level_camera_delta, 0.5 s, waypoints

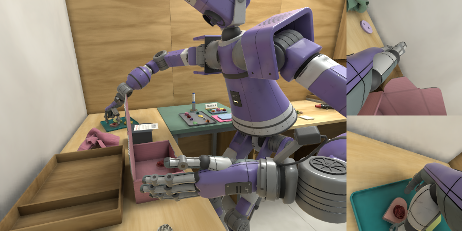R -385 356 1044, 0 100 0, -94 0 34, 43, tips 15 7 124, 15 87 125, 6 44 75, -10 40 67. L 17 169 325, -53 -18 83, 83 -32 46, 30, tips 55 -104 75, 27 -143 97, 4 -154 102, -18 -145 97. Base. Camera 387, -1 30 95, 100 4 0

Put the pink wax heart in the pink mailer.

R500515501500499500489t500510500i500490500m500500500r500500500 L500500501500500500499i500500499m500500500r500500500 B500499500
